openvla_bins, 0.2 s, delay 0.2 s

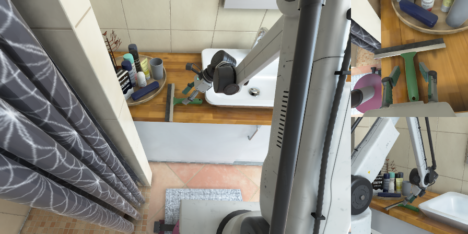R 47 -99 835, -57 46 68, 3 -81 58, 55. Camera 663, 0 -58 -81

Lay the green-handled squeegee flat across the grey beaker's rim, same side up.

127 130 131 128 128 128 111
